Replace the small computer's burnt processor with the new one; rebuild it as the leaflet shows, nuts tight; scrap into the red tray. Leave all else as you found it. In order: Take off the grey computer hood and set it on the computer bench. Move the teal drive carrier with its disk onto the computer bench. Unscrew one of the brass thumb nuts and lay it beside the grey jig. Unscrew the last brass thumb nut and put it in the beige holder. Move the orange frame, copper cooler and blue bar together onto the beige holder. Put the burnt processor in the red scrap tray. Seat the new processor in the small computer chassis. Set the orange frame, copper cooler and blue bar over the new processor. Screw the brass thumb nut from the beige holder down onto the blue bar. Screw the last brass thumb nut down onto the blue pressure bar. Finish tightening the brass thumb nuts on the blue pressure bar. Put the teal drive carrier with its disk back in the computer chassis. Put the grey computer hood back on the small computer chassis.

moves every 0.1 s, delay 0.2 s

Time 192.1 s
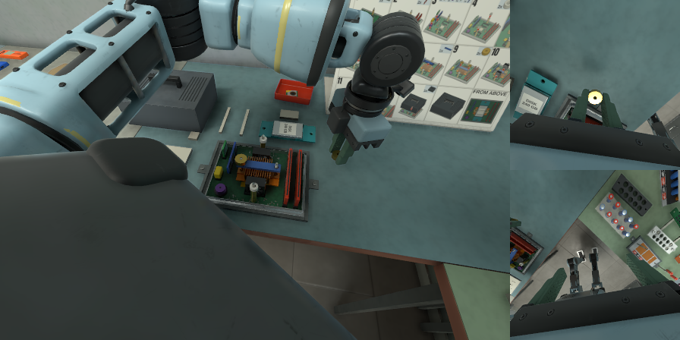C554 R576524243500600501573501431110e610506183 L544588322500600500518500402023e469530341 E543554

L472490494500469500500
L470497493500468500500
L470499493500468500500e473495504
L470500493500468501500e474495503
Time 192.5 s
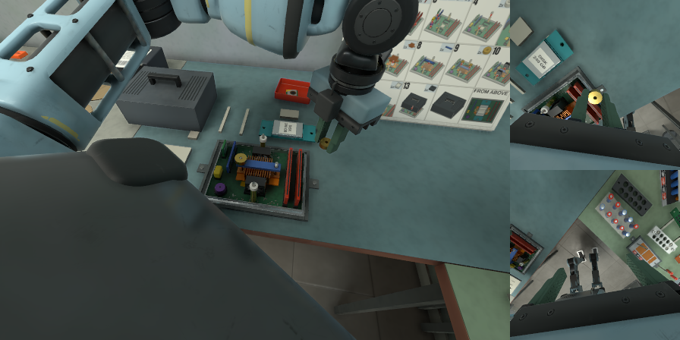C554 R575523243499600501573501431110e610506183 L533576319500600500558500418023e460522342 E543554

L470501493500468500500e473496502
L471501494500468500500e474497501
L474502494499471500500
L478505495499476500500
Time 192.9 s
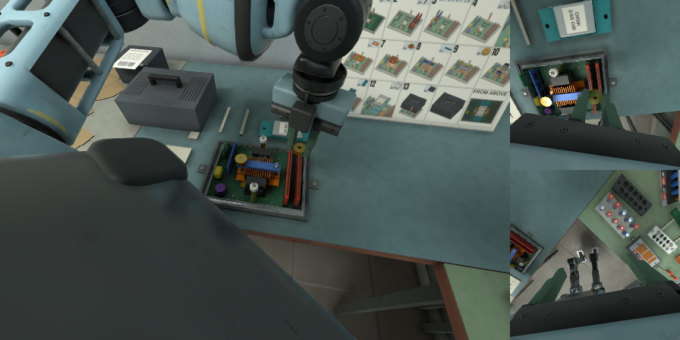C554 R575524243499600501573501431110e610506183 L521577317500600501586500449023e448521344 E543554

L485509497500484501500
L493510499500492501500
L498508499
L500504500
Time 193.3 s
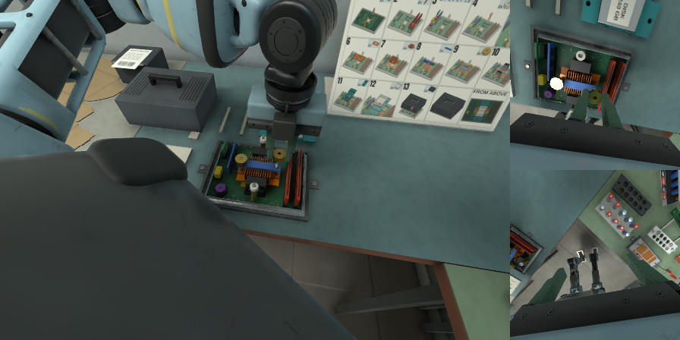C554 R575524243500600501573501431110e610506183 L511580315500600500599500484023e440521344 E543554

hold
hold
hold
L500502499
L500504498
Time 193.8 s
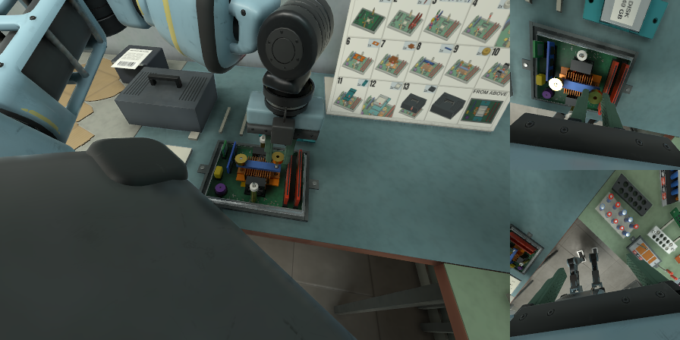C554 R575524243500600501573501431110e610506183 L511581315500600500599500485023e440523344 E543554

L500506498
L500507499
L500506500
L500505501500504500505
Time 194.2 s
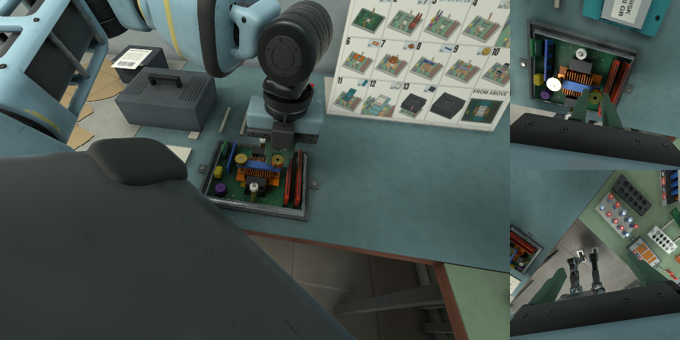C554 R575524243500600501573501431110e610506183 L511583314500600500599500485023e440523344 E543554

L500503500500522500500
L500501500500542500500e501501500
L500501500500552500500
L501501500499550500500
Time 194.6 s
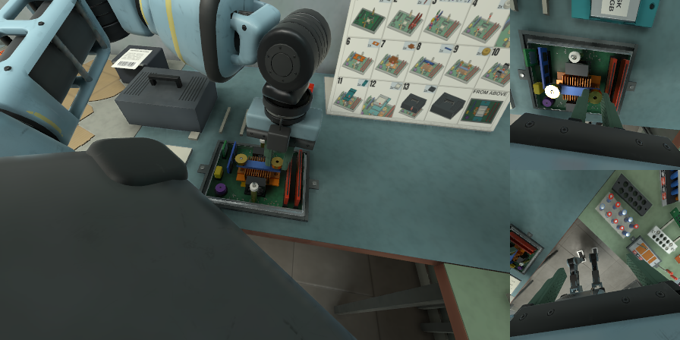C554 R575524243500600501573501431110e610506183 L511585314500600500596500471022e440525345 E543554

L501501500499531500500
L501501500500511499500
hold
hold
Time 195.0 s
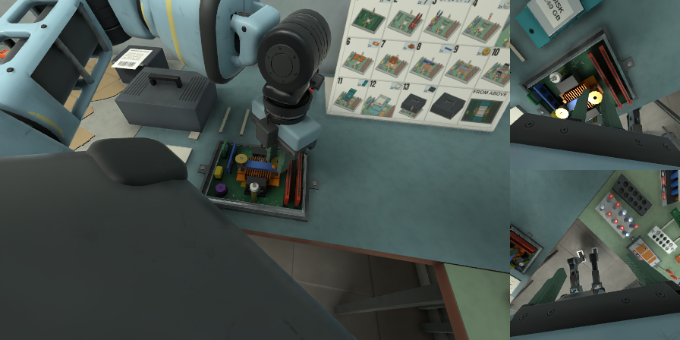C554 R576524243500600501573501431110e610506183 L511585314500600500558500419022e440526345 E543554

L501501500500500500510
L500501499500500500509
L496502498
L493503497e492498500
L497503498
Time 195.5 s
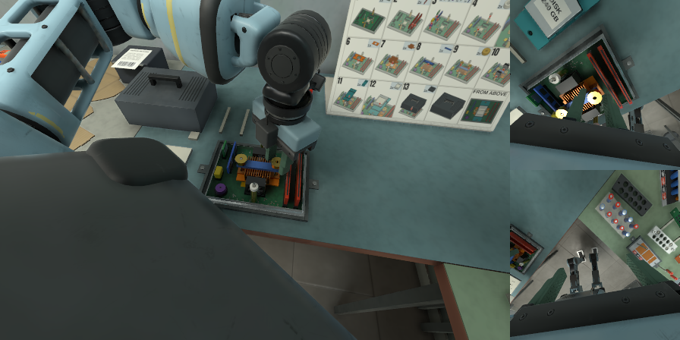C554 R576524243500600501573501431110e610506183 L511585314499600500557501418031e440526345 E543554

L505500501
L512500506
L516500508
L516500502
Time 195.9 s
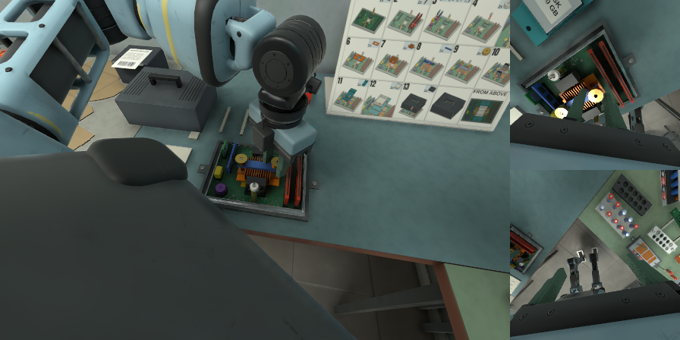C554 R575524243500600501573501431110e610506183 L510586313500600500557500418031e440526345 E543554

L513500494
L510500488
L505500483
L496500482
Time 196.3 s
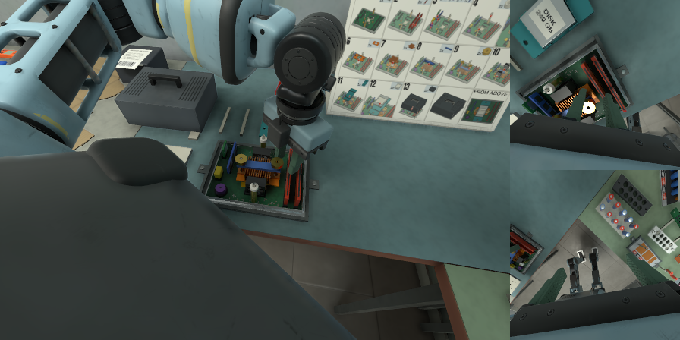C554 R575524243500600501573501431110e610506183 L516586315500600501558501418032e446526345 E543554

L487500483
L481500486
L481499491e488497500
L483499499e484498501
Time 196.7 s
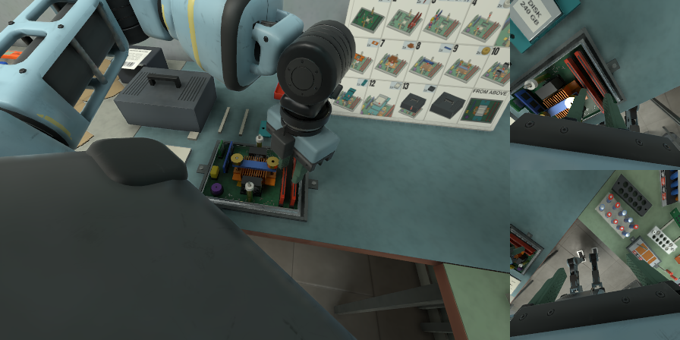C554 R575524243499600501573501431110e610506183 L516586309500600501557500418031e448525345 E543554

L484499507500499501500e483499500
L486500515
L493499518
L504499517
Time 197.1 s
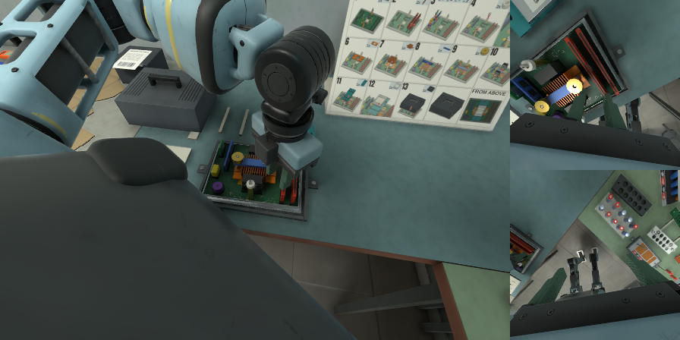C554 R576524243499600501573501431110e610506184 L510586307500600499557499418031e442525345 E543554

L513499518
L518499516
L519499509
L516500500
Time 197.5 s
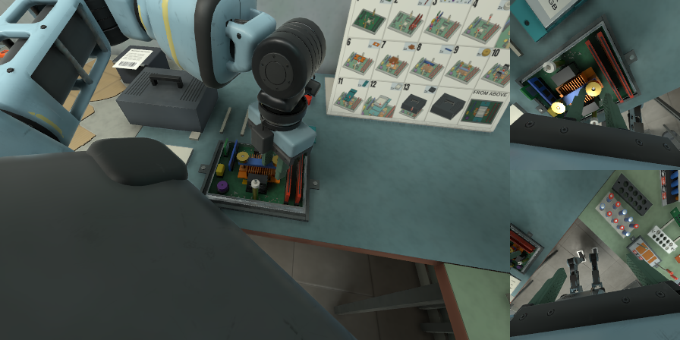C554 R576524243500600501573501431110e610506183 L510586313499600500558500419032e440526345 E543554

L515499492
L513499484
L507499483
L496499482
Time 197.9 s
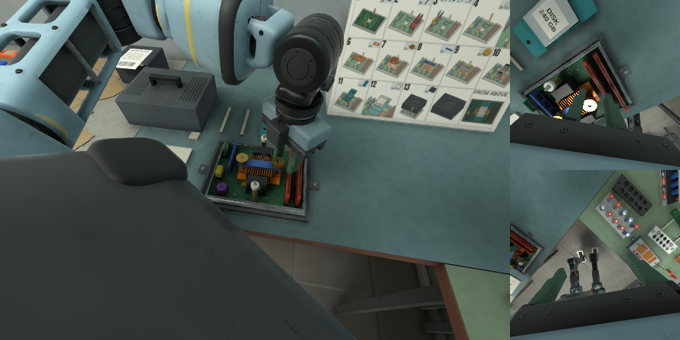C554 R576524243500600501573501431110e610506183 L516586315499600501558501418032e446526345 E543554

L487500484e495496500
L481500485
L481499491
L483499500
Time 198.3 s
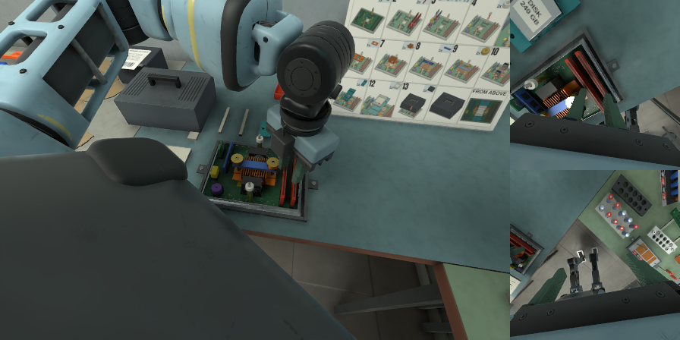C554 R575524243499600501573501431110e610506183 L516586309501600501557500418031e448525344 E543554

L484499508
L487499514
L493499516
L504499517
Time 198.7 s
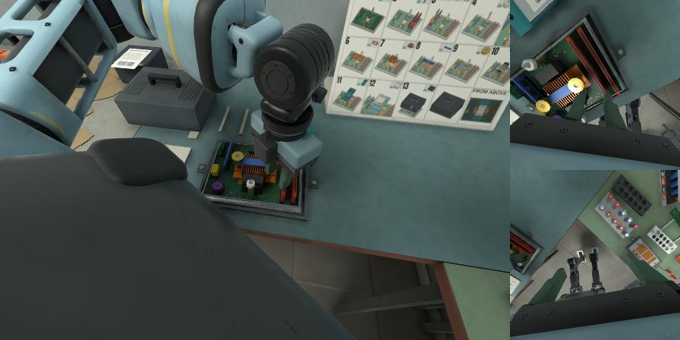C554 R575524243499600501573501431110e610506184 L510586307500600500557499418031e442525345 E543554

L513500519
L521500519
L519500510
L516500500
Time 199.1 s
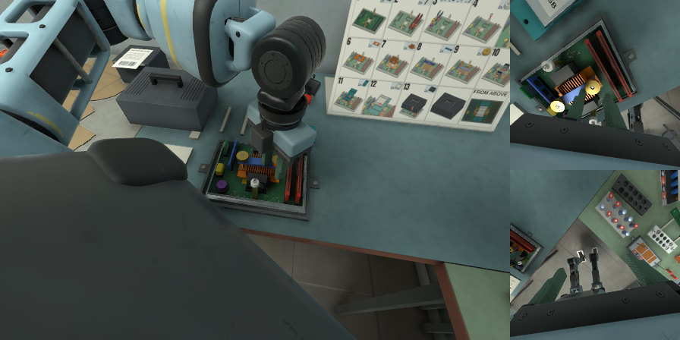C554 R575524243500600501573501431110e610506184 L509586312499600499558500419031e440526345 E543554

L515499492
L513499484e514494499
L507499482
L496499482
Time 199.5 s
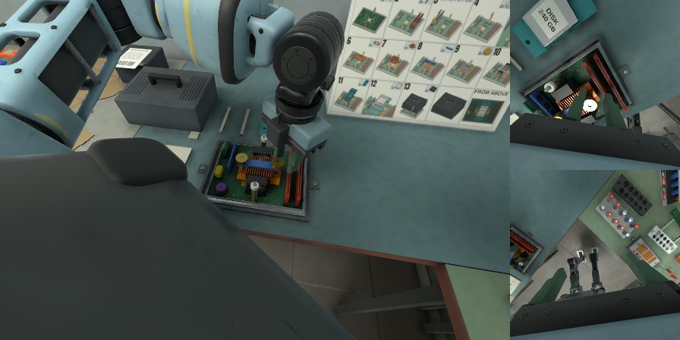C554 R575524243500600501573501431110e610506183 L516586315499600501558501418032e446526345 E543554

L487499483
L482499486
L481499491
L482499499
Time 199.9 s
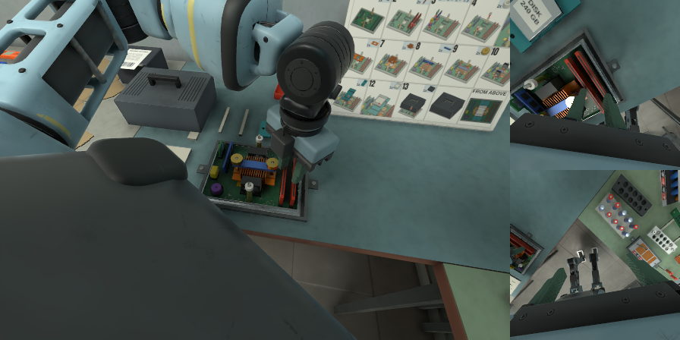C554 R575524243499600501573501431110e609506183 L517586310500600501557500418031e448525344 E543554

L483499507
L481499516
L485500519
L499500519
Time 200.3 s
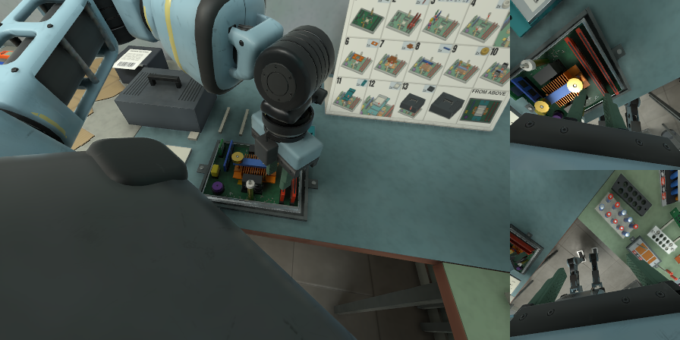C554 R576524243499600501573501431110e610506184 L510586307500600499557499418031e442526345 E543554

L511500516
L512500509
hold
L501500500
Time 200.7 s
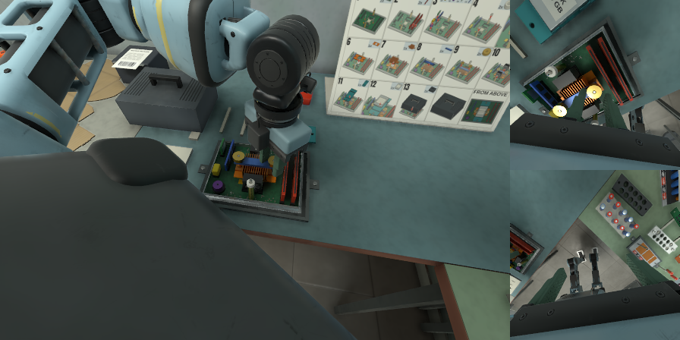C554 R576524243500600501573501431110e610506183 L508586314500600500558500418032e438527345 E543554

hold
hold
L499500501
L498500502500500500468
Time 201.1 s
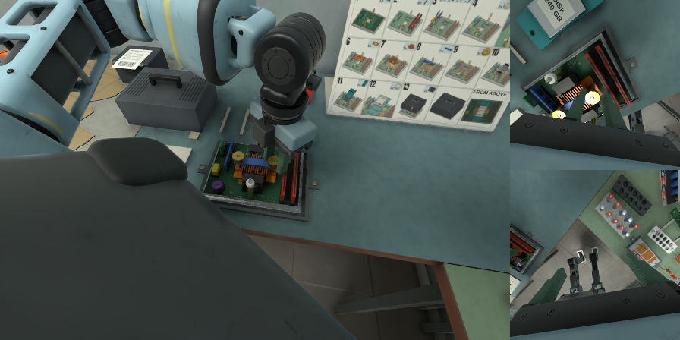C554 R576524243500600501573501431110e610506183 L510586315500600500558500418032e439527345 E543554

L498501502
hold
hold
L500501499499504500500e498497500
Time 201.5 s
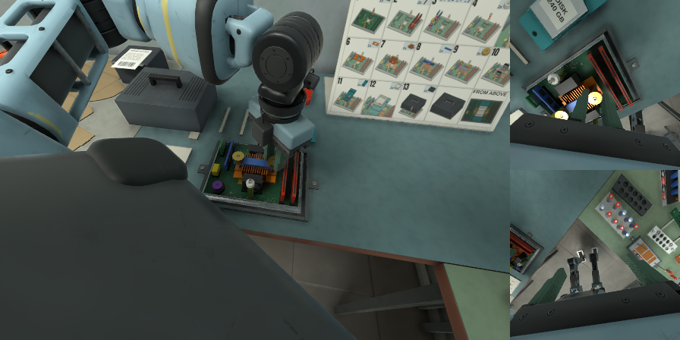C554 R576524243500600501573501431110e610506183 L510586316500600500558501418023e438527345 E543554

L500501499499523500500e499499500
L500501500499543500500
L500501500499552500500e500502500
L500501500499554500500
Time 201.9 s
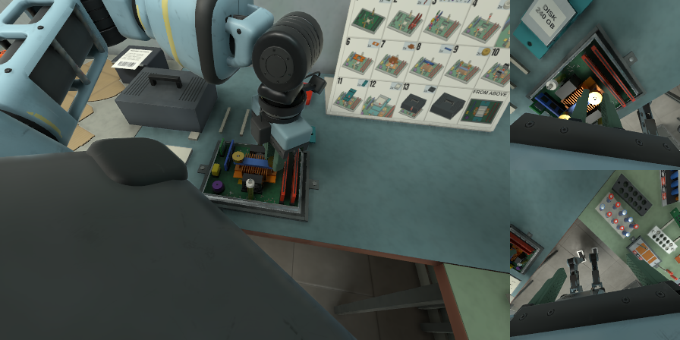C554 R576524243500600501573501431110e610506183 L510586316500600500537500407022e438526345 E543554

L500501500499554500500
L500501500499554500500
L500501500499554500500e500502500
L500501500499552500500
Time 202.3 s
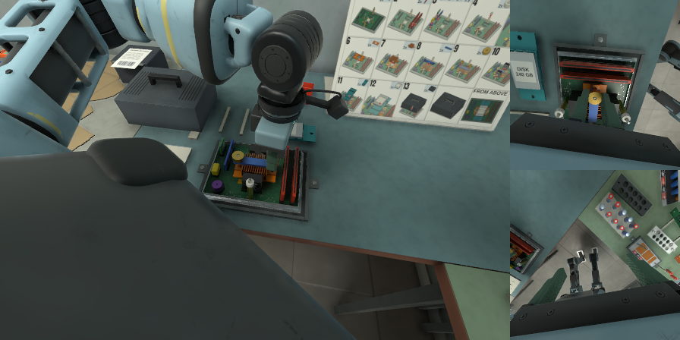C554 R575524243500600501573501431110e610506183 L510586316500600501468501405022e438528345 E543554

L500501500500533500500
L500501500500513500500
hold
hold
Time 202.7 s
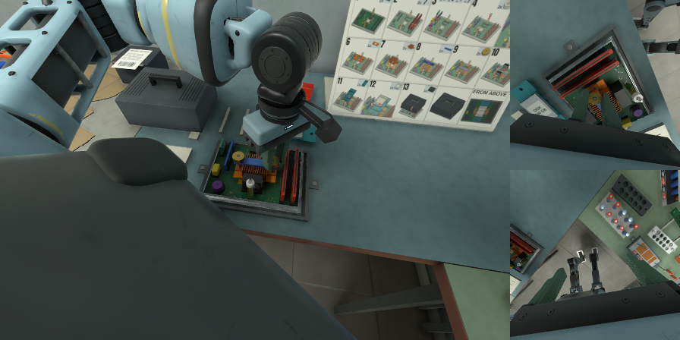C554 R575524243500600501573501431110e610506183 L510586316500600500417500444022e438529345 E543554

L500501500500502500510
hold
hold
hold
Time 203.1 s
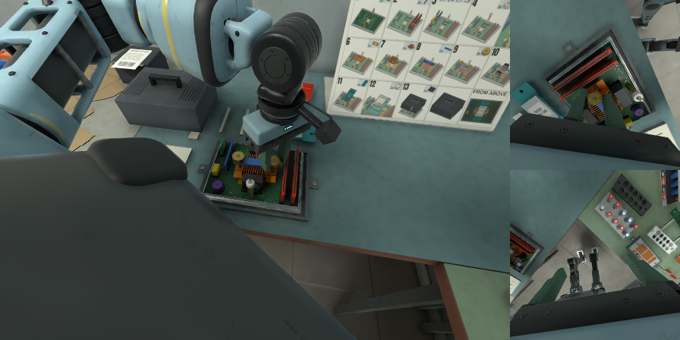C554 R576524243500600501573501431110e610506183 L510586316500600500416500446032e438529345 E543554

L500499501
L500495501
L498491500
L490489501500500500503
L479489503
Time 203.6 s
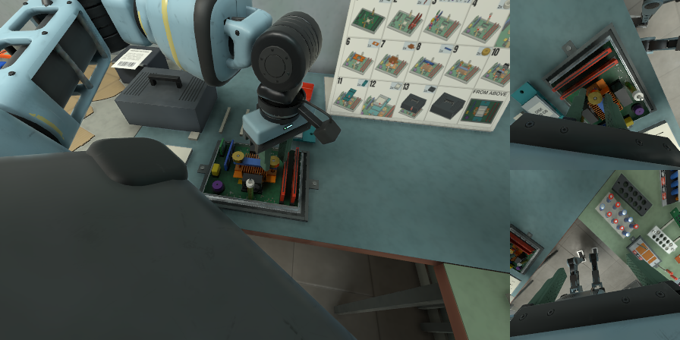C554 R576524243500600501573501431110e610506183 L510586316500600500415500447032e438529345 E543554

L468493505
L463499506
L469505505
L480510503
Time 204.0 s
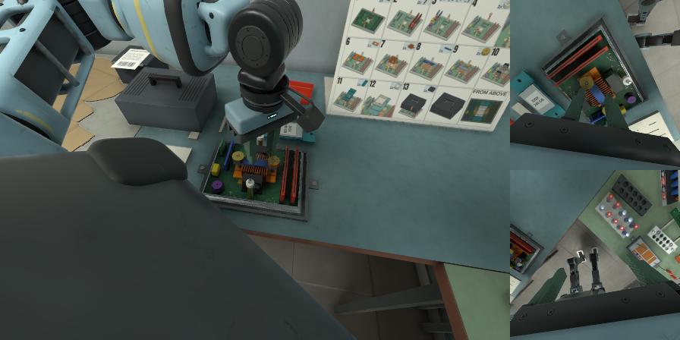C554 R576524243499600501573501431110e610506183 L503582317500600500415500447035e428529344 E543554

L491511501
L497509501
L499506500
L500502500
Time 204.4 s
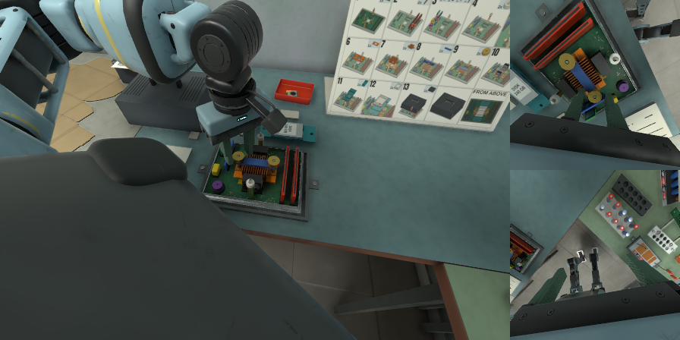C554 R576524243500600501573501431110e610506183 L492584319501600500415501447035e417532342 E543554

hold
hold
hold
L501500501500500500465
Le501495499
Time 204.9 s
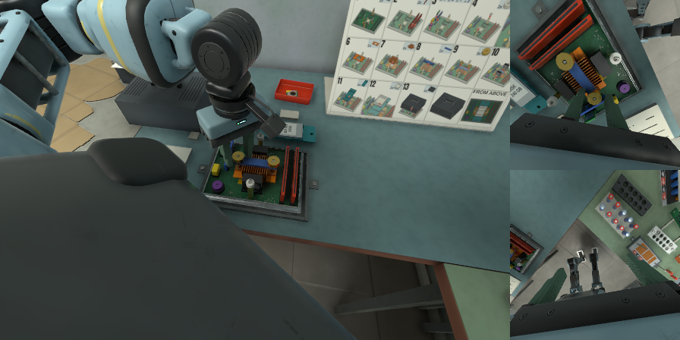C554 R576524243500600501573501431110e610506183 L491586319500600500415500447035e417533342 E543554

hold
hold
L500499501500504500500
L500499501500522500500
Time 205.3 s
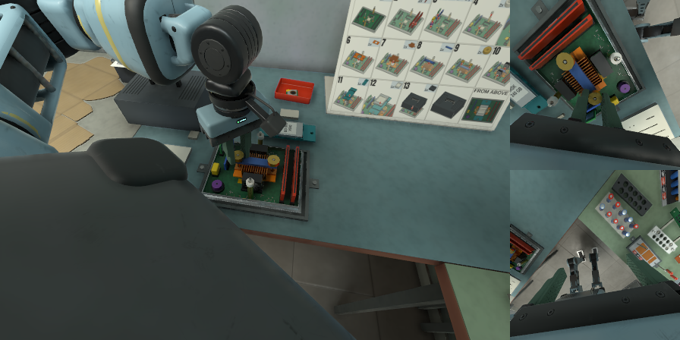C554 R575523243500600501573501431110e610506183 L491586319500600500415500447023e417531342 E543554

L500499500500541500500
L501499500500552500500
L501500500500554500500e501499500
L501500500499554500500
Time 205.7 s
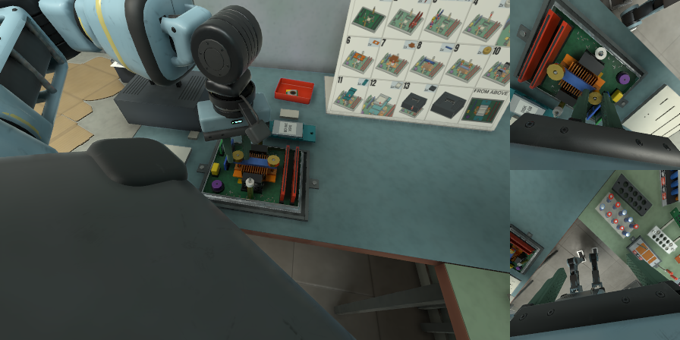C554 R575523243500600501573501431110e610506183 L491586319500600500401500485022e417531342 E543554

L501500500499555500500
L500500500500555500500
L500500500500552500500e500500500
L500500499500534500500
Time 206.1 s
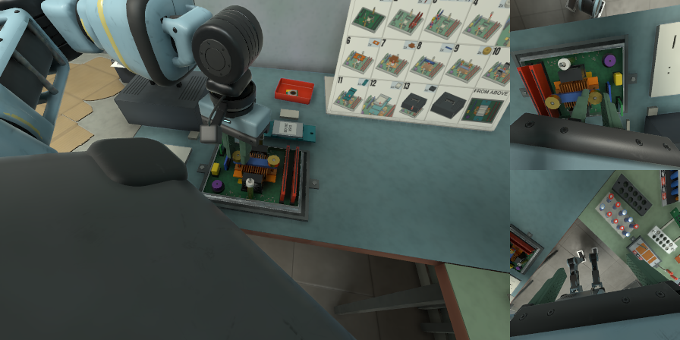C554 R575523243500600501573501431110e610506183 L491586319500600500419500559024e417532342 E543554

hold
hold
hold
L500500500499501500500
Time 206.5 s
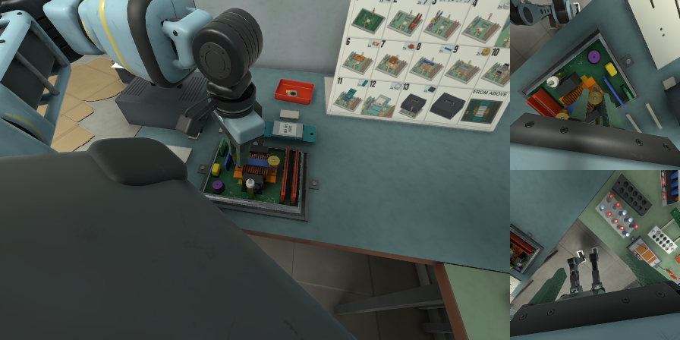C554 R575524243500600501573501431110e610506183 L491586320500600501448500585023e417533342 E543554

L500500500499504500500
L500500500500522500500
L500500500500538500500
L500500500500528500500
L500500500500512500500
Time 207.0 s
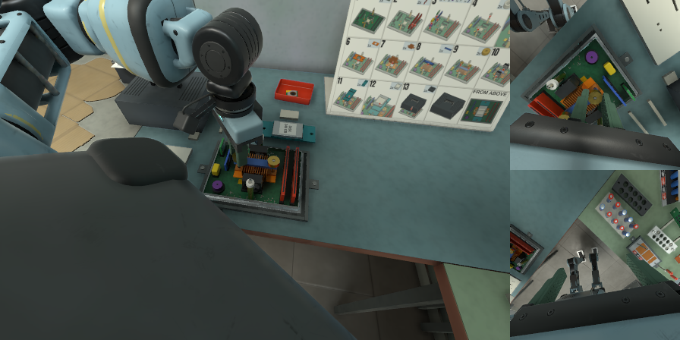C554 R576524243500600501573501431110e610506183 L491586320500600500461500592023e417533342 E543554

hold
hold
L500500500500502500510
hold
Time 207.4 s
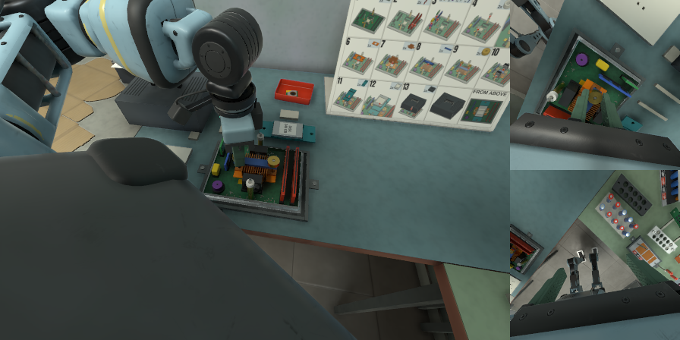C554 R576524243500600501573501431110e610506183 L491586320500600500483500598023e417534342 E543554

hold
hold
hold
hold
L500497500
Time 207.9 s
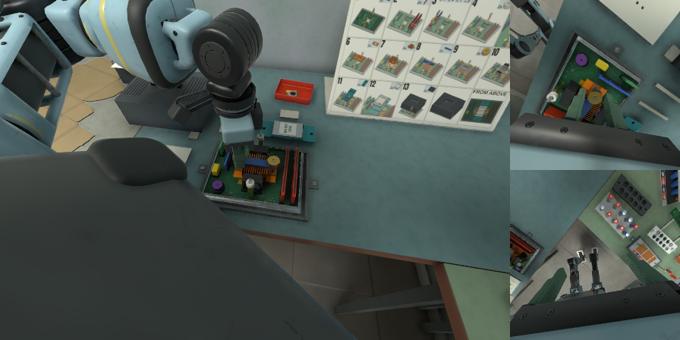C554 R576524243500600501573501431110e610506183 L491586320500600500483500599033e417534342 E543554

L500492500
L502486502500496500500
Re500500499 L504479505500488500500e503489500
L507481510500476500538e505488500
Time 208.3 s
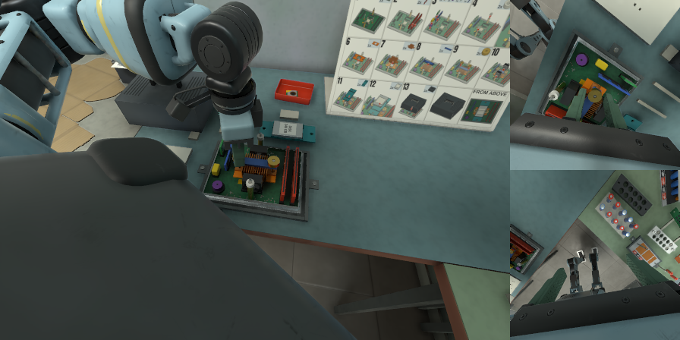C554 R576524243500600501573501431110e610506183 L491585320500600500484500599033e417533342 E543554

L511491515500463500500e509492501
L513499518500455500500
L514501520500452500500
L514500520501451500500
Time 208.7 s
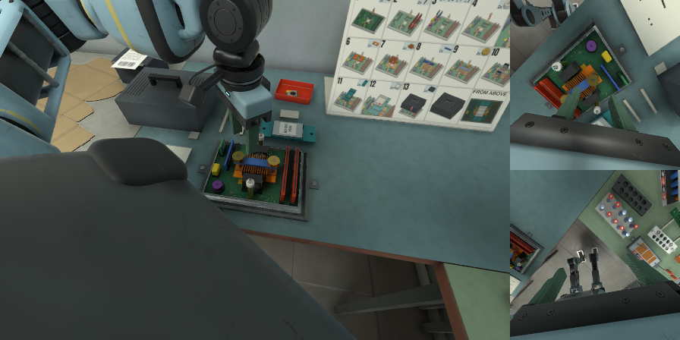C554 R575524243500600501573501431110e610506183 L495578324500600500451500587051e420529342 E543554

L514500519501451500500e512496502
L514500519501451500500e513496502
L514500520501451500500e512497502
L514500520500452500500e512497502
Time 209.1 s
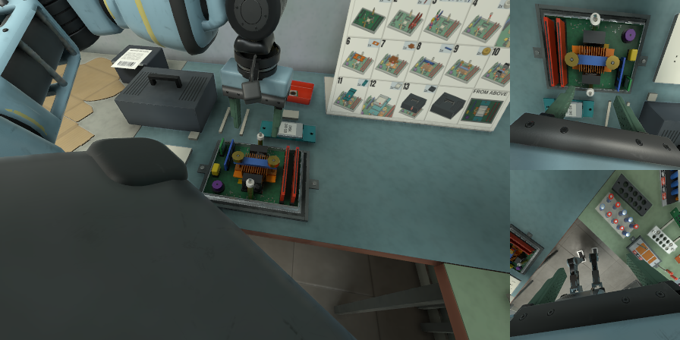C554 R575524243500600501573501431110e610506183 L501578333500600500403500523071e424528343 E543554

L514500520500452500500e514497502
Re501502501 L514500520501451500500e513496501
L514501520501451500500e513496501
L514505519501451500500e514498501
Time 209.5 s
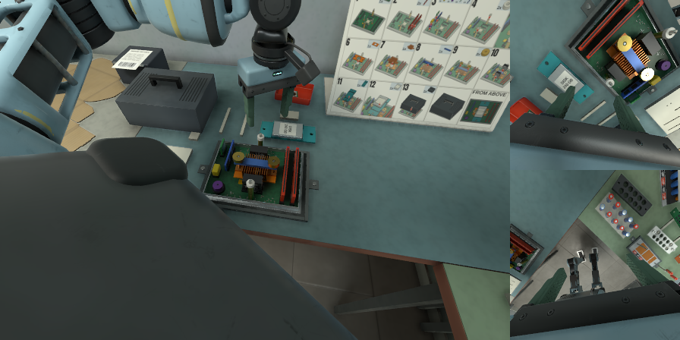C554 R576525243500600501573501431110e610506183 L508579342500600500412500452071e430528344 E543554

L514510519501452500500e515502502
L511519516501461500500e513506502
L507528510500475500500e507510502
L503529505500487500500e503512502
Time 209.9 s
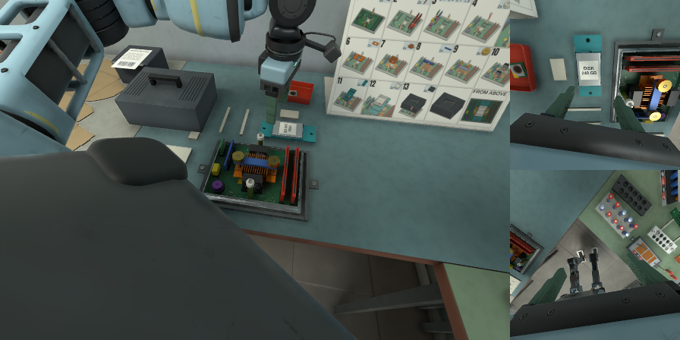C554 R576524243500600501573501431110e610506184 L513580349499600500459500409071e436527345 E543554

L502519502e501506501
L500511500
hold
L500501500500500500500
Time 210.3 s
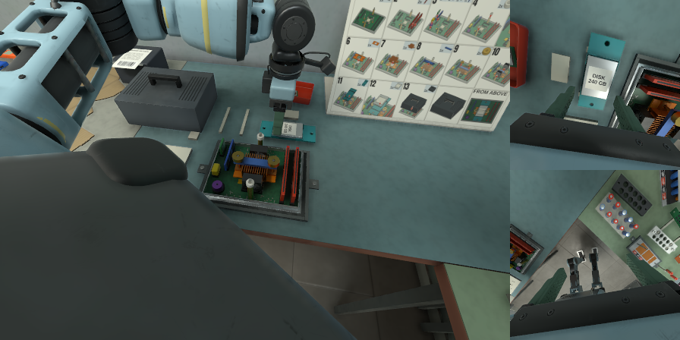C554 R575524243500600501573501431110e610506184 L515591352500600500483500401071e439530345 E543554

L500500500
hold
L500501500
L500504500
L500508500500499500500
L500512500
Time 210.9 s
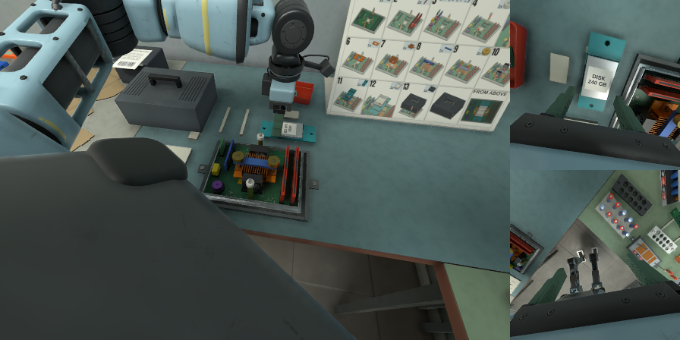C554 R575524243500600501573501431110e610506184 L515592352500600500483500401071e439531346 E543554

L500512500
L500509500
L500505500
hold
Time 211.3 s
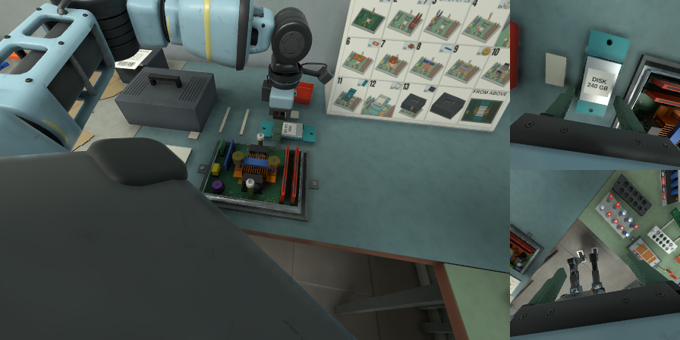C554 R575524243500600501573501431110e610506184 L515596352500600500484500401071e439533346 E543554

hold
L500500500
hold
L500500500500500500495
hold
L500500500500500500495
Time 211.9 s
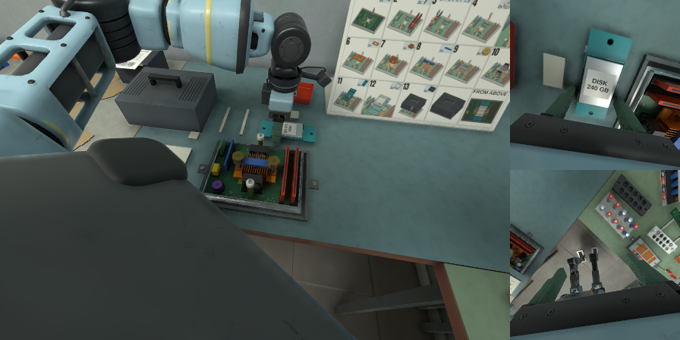C554 R575524243500600501573501431110e610506184 L515598352500600500484500401071e439533346 E543554

hold
L500500500500500500495
hold
L500500500500500500495
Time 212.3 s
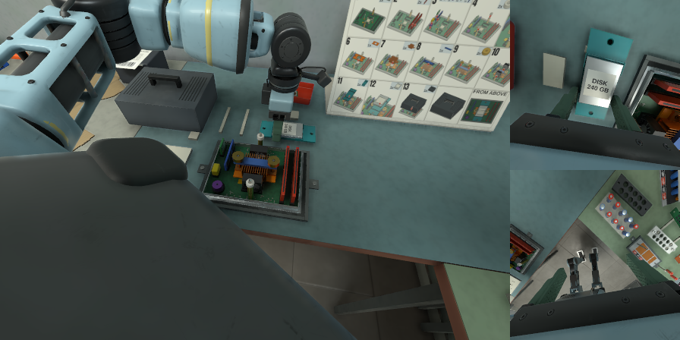C554 R575524243500600501573501431110e610506184 L515598352500600500484500401061e439533346 E543554

hold
L500497500
L500492500
L500483500
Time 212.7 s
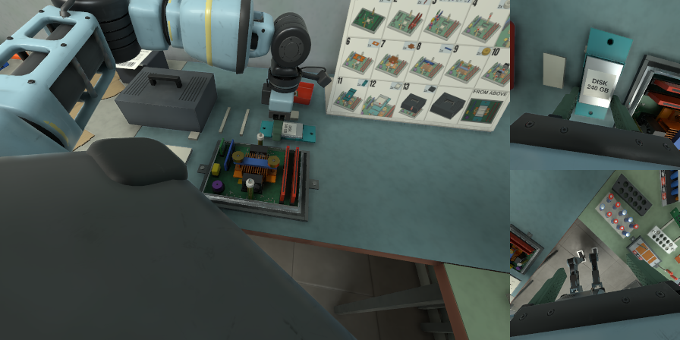C554 R575524243500600501573501431110e610506184 L515598352500600500484500401057e439533346 E543554

L500473500
Re500500499 L499463497500497500500e497484498
L497456492500491500500e496480497
L494463484500483500500e493484497
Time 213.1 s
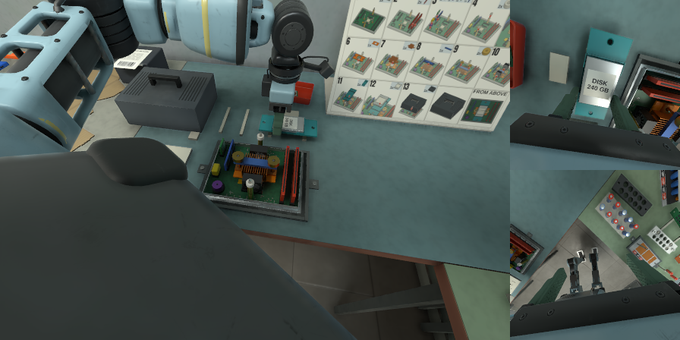C554 R575524243500600501573501431110e610506184 L515591352500600500484500401057e438531345 E543554

L491480475500474500500e490489497
L489493471500468500500
L488498469500467500500
L488499470500467500500
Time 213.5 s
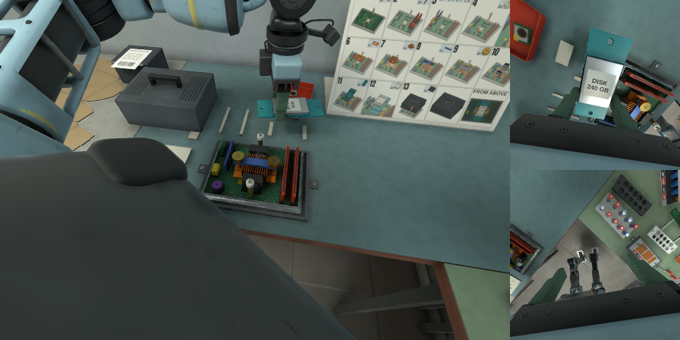C554 R575524243500600501573501431110e610506184 L513577347500600500503500400057e435524344 E543554

L488500470500466500500
L489500469500466500500e493494498
L489500469499466500500e493493498
L489500470499466500500e495494498
